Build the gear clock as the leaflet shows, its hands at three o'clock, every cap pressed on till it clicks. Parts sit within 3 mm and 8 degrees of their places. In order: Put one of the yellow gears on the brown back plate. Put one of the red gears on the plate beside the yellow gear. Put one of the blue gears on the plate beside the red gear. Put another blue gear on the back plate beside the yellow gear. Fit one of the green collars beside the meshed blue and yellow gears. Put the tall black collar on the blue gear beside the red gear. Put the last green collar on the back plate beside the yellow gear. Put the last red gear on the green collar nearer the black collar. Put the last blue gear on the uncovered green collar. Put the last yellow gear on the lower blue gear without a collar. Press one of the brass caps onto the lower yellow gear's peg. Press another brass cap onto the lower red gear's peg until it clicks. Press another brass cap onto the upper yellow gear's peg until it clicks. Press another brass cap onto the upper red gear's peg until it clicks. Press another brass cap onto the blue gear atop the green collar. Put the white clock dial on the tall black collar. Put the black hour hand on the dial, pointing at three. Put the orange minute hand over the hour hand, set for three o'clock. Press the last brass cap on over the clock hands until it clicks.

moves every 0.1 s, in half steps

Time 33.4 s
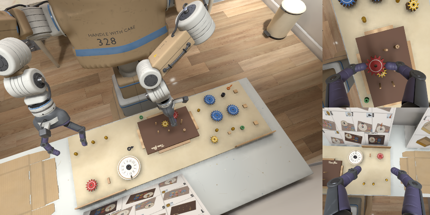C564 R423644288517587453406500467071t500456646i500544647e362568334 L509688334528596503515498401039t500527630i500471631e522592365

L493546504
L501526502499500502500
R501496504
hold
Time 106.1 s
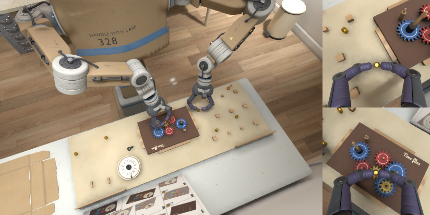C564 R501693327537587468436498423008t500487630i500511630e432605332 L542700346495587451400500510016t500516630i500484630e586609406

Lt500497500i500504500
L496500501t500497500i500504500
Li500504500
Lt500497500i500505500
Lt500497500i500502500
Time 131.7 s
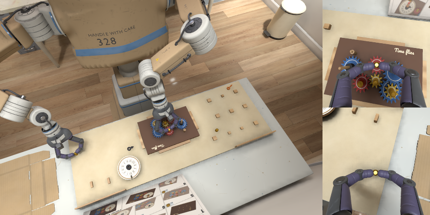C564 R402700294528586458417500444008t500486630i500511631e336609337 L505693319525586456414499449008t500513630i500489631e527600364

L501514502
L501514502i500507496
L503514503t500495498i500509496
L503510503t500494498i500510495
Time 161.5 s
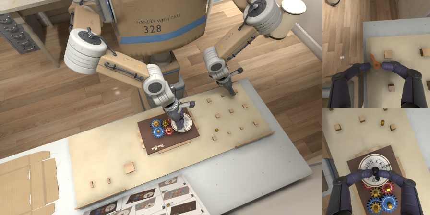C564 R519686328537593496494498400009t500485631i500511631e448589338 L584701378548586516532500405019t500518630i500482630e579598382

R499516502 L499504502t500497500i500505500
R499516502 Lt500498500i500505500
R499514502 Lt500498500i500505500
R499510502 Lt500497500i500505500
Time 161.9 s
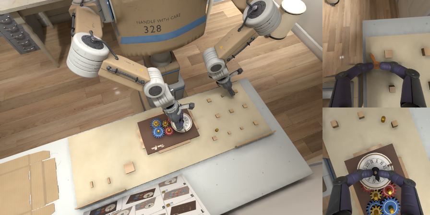C564 R519690328537593497494499400009t500485631i500511631e449591337 L584702378548586516532500405011t500515630i500487631e579598382

Lt500501500i500501500
Lt500498498i500505497
hold
Lt500496498i500506497
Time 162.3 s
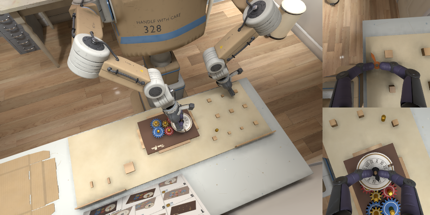C564 R520690328537593496494499400009t500485631i500511631e449592337 L584702378548586516532500405010t500515630i500488631e579598382

hold
hold
hold
hold
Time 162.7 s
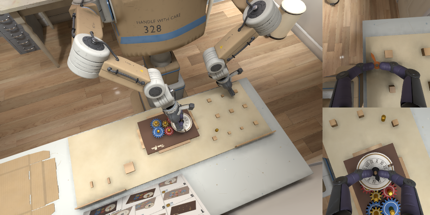C564 R519690328537593496494499400009t500485631i500511631e449592337 L584702378548586516532500405010t500515630i500488631e579598382

R501498502
hold
hold
R501496502t500504498i500495497 L501496502
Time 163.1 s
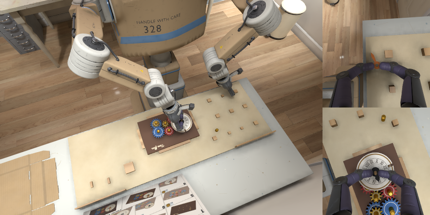C564 R520690328537593496494499400009t500485631i500511631e449592337 L584702378548586516532500405010t500515630i500488631e579598382

R501494502t500501499i500498499 L499492502
Rt500499500i500501500 L498476501501506502500
R499492502t500497500i500503500 L493460498500514500500
R497478503500506500500t500494500i500506500 L480452489498526501500
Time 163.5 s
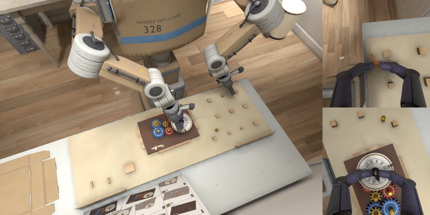C564 R520690328537593496494499400011t500484630i500512631e449591338 L584697378548587514527500404010t500515630i500488631e579595382

R490462501500514500500i500508500 L465452476500538500500
R469454494499526498500t500497500 L446454463500552500500
R448454485499538498500i500504499 L434460454500560500500
R425462477499550498500 L426468447499562498500e435470503
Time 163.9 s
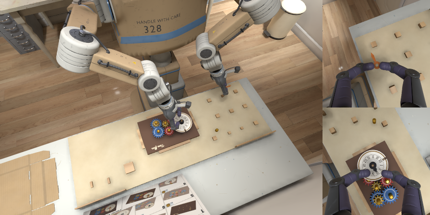C564 R514682326537592490477498403023t500479631i500519631e442586338 L574688370550587496493500400010t500515630i500488631e571587383

R412468472499558496500t500497499i500504499 L421474445499564498500t500495497i500508496e439478504
R403474470499562496500e423492500 L420478443500566500500t500494497i500509495e461494502
R401480471499562496500i500503500e426500501 L422480442498566501500t500493496i500510494e485508498
R405484470499560498500t500499500 L426484441498564501500t500492496i500511494e498518494
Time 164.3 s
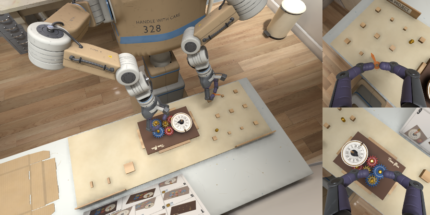C564 R494676319532591474438500421029t500476630i500523630e426583338 L557684357543586474448501414010t500515630i500488630e561585383

R404486468498562499500 L424488440499566502500t500491495i500513493e502522493
R412490472498558499500 L424490442499566502500i500513492e505516495
R421492476496552499500e460512505 L427490443498566501500e505512495
R435496480498540501500e469518502 L427494443498566501500e509514495
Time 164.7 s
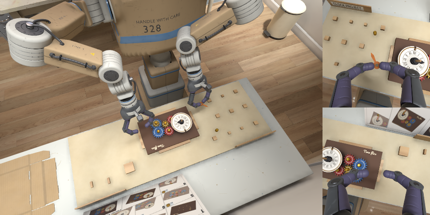C564 R475674312521590462412501453030t500476630i500523630e415582340 L540682344527587458415501448010t500515630i500488631e561588382

R450496484498532501500e480510501 L424496440499566502500e512514497
R475494492499518502500 L433498443497560503500
R494496500 L441500450497554503500
L452504459499546502500e513522494
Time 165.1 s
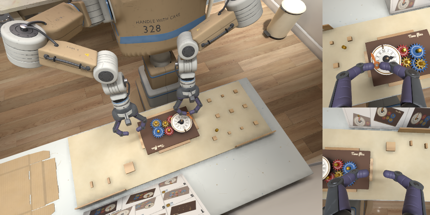C564 R468674310514590459406500467030t500476630i500523630e412583340 L524682331506586450401500489010t500515630i500488631e561590382

R501498504 L466508472499536502500e519530493
L481506484499520502500e515522496
hold
Lt500494496i500510495
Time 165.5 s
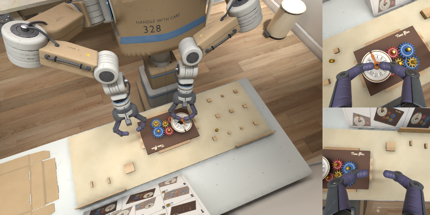C564 R468674310514590459406500467030t500476630i500523630e412583340 L519683327497586450400500506010t500515630i500488631e563593381

Lt500496497i500506497
hold
hold
R503496503 L503500503
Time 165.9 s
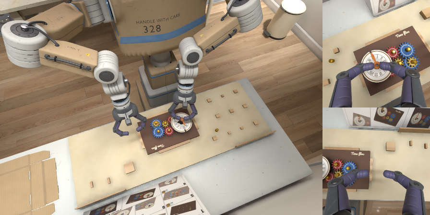C564 R468674310514590459406500467030t500476630i500523630e412583340 L519683327497586450400499505010t500515630i500488631e563593381

R505496503
L503498503
hold
hold
hold
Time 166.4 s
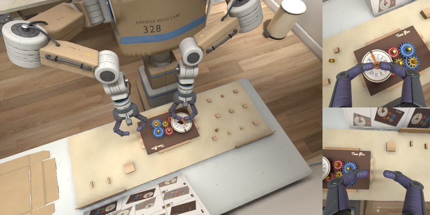C564 R468674310514590459406500467030t500476630i500523630e413583340 L519684327497586450400499505010t500515630i500488631e564594381

L502498506501502502500
L502500506501502504500
L503504503
L503508503
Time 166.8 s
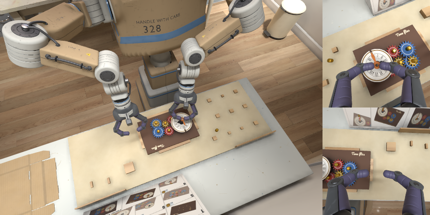C564 R469674310514590459406500467030t500476630i500523630e413583340 L520685327495587450400498506010t500515630i500488631e565594381

L501512504
L501516504
L501516502
L501512502
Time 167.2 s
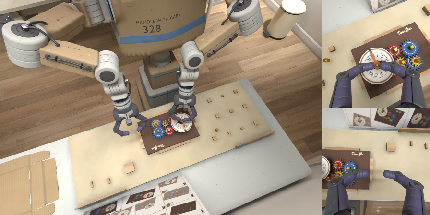C564 R468674310514590459406500467030t500476630i500523630e413583340 L519688327495587450400498506010t500515630i500488631e565597380

L501506504
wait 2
Lt500496498i500505497
Lt500498499i500502499
L501496504t500501500i500499500
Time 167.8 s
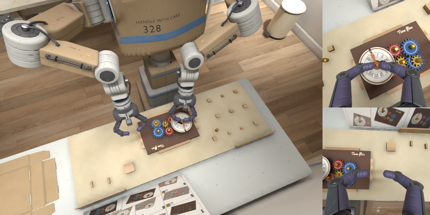C564 R468674310514590459406500467030t500476630i500523630e413583340 L519689327495587450400498506010t500515630i500488631e565597380

L501492504t500503500i500497500
L502476501t500505500i500495500
L507460502t500505500i500493500
L535462499t500503500
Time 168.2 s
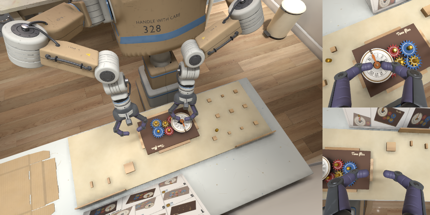C564 R468674310514590459406500467030t500476630i500523630e413583340 L520685327495586450400498506018t500519630i500484631e566594381

L567480494500502500500
L592496490
L603508489499502498500
L603516489499502498500
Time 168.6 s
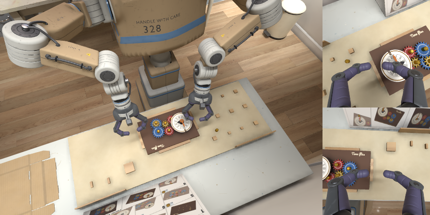C564 R469674310514590459406500467030t500476630i500523630e413583340 L537683325495586450400498507023t500520630i500481631e580592383

L601520489499502498500
L593522492499502498500
L585526492499502498500
L563528495500502500500
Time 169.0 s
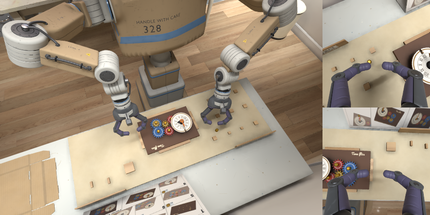C564 R468674310514590459406500467030t500476630i500523630e413583340 L557689322495586450400500509023t500520630i500481631e594595387

L539528498500502500500e529536509
L519516501e518528505
Le506516500
hold
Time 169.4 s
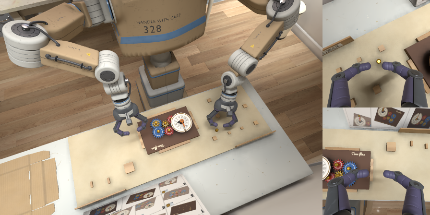C564 R469674310514590459406500467030t500476630i500523630e413583340 L562693322495587450401500510023t500520630i500481631e598600389

hold
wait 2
L498496501
hold
hold
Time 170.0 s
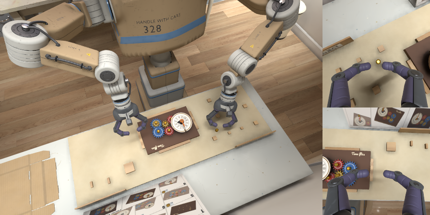C564 R469674310514590459406500467030t500476630i500523630e413583340 L562693322495587450400500510023t500520630i500481631e598600389

hold
L498500499
L495504495
L492510494
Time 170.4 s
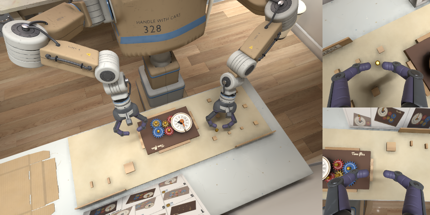C564 R469674310514590459406500467030t500476630i500523630e413583340 L561694321495587450400500510023t500520630i500481631e597601388

L494516493
L498522499
L501522502t500493500i500505500
L501516502
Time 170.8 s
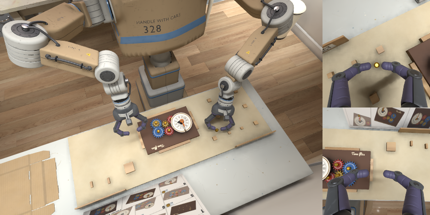C564 R469674310514590459406500467030t500476630i500523630e413583340 L560699320495587450400500510018t500517630i500483631e595604387

L501510502i500505500
L501504502t500497500i500505500
Lt500498500i500505500
Lt500498500i500505500
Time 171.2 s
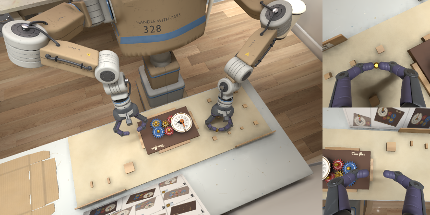C564 R469674310514590459406500467030t500476630i500523630e413583340 L560700320495587450400500510008t500513631i500488631e595605387

Lt500497500i500505500
Lt500498498i500505497
Lt500495496i500509494
Lt500493494i500513491
hold
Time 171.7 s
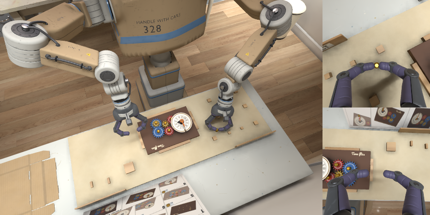C564 R469674310514590459406500467030t500476630i500523630e413583340 L560700320495587450400500510008t500513630i500489631e595605387

Lt500491495i500514492
hold
hold
L499476504
L493454504
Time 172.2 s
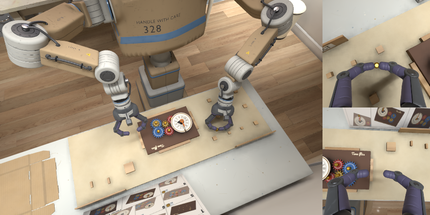C564 R469674310514590459406500467030t500476630i500523630e413583340 L560698320495587450400500510008t500513631i500489631e595604387

L475438507
L453434511
L428438515
L412452518
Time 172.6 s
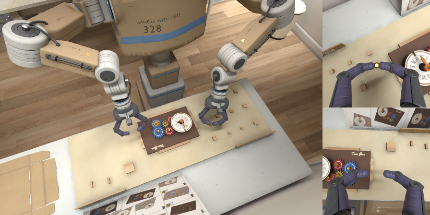C564 R469674310514590459406500467030t500476630i500523630e413583340 L548685322495586450400500510008t500513631i500489631e591596386

L402464520
L400472521
L404484520498500501500
L412492520
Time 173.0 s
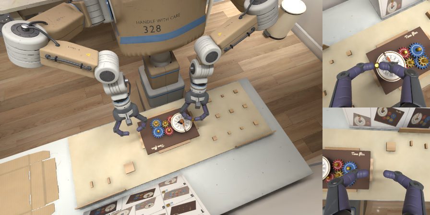C564 R468674310514590459406500467030t500476630i500523630e413583340 L528680325495586449401500510008t500513631i500489631e576593382

L430502517
L456508512
L477508508
L493502504
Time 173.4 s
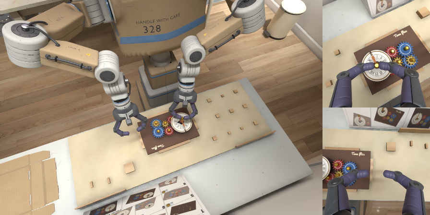C564 R468674310514590459406500467030t500476630i500523630e413583340 L519682327495586449400500510008t500513631i500489631e567595381

hold
hold
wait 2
L501498504496500501500
L501500504494500502500
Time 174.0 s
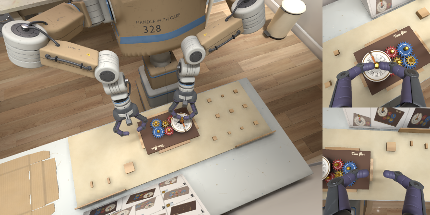C564 R468674310514590459406500467030t500476630i500523630e413583340 L519682327494585448401499510008t500513631i500489631e567595381

L501504504
L503506503498500499500
L503508503
L501510504
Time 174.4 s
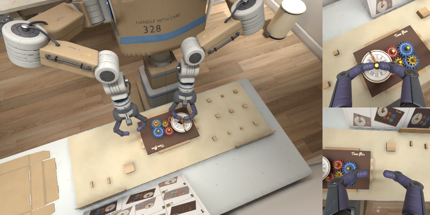C564 R468674310514590459406500467030t500476630i500523630e413583340 L519684327495585447400500510008t500513631i500489631e567596381

hold
hold
hold
L501504502
L501512502
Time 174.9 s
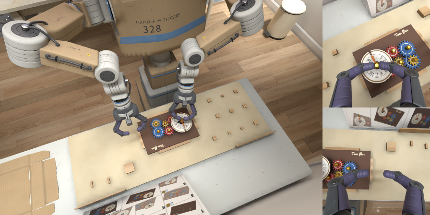C564 R468674310514590459406500467030t500476630i500523630e413583340 L519685327495585447400500510008t500513631i500489631e566597380

L501514502
L503516503
R501498502 L503516503
L503512503
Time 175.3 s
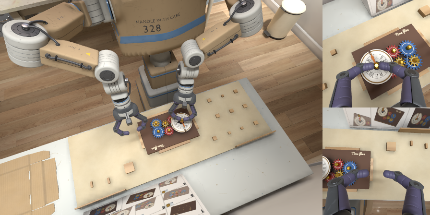C564 R468674310514590459406500467030t500476630i500523630e413583340 L519686327494584446400500510008t500513629i500488630e567598380

L503502503
L503492503
L501490504
hold
